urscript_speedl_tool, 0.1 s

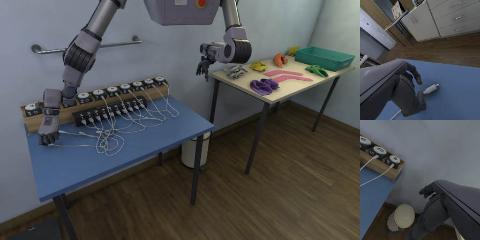R 164 490 1300, 0 100 0, -38 0 92, 96, tips 15 -12 123, 26 105 124, 5 106 125, -16 106 122, -40 102 103. L -597 671 816, 2 100 6, 2 -6 100, 6, tips 15 -32 108, 22 -62 109, 5 -44 74, -11 -40 66, -27 -38 59. Base. Camera 695, 2 54 84, 100 -4 0

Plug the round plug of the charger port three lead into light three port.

speedl(in_tool([0.000, 0.000, 0.000, 0.00, 0.00, 0.00]), a=5) # right
rq_move(0) # right
set_thumb([0.000, 0.000, 0.000]) # right
set_index([0.000, 0.000, 0.000]) # right
set_middle([0.000, 0.000, 0.000]) # right
set_ring([0.000, 0.000, 0.000]) # right
set_little([0.000, 0.000, 0.000]) # right
speedl(in_tool([0.056, -0.003, 0.090, -0.04, 0.08, -0.08]), a=5) # left
rq_move(238) # left
set_thumb([0.000, 0.000, 0.000]) # left
set_index([0.000, 0.000, 0.000]) # left
set_middle([0.000, 0.000, 0.000]) # left
set_ring([0.000, 0.000, 0.000]) # left
set_little([0.000, 0.000, 0.000]) # left
set_base([0.000, 0.000, 0.00])
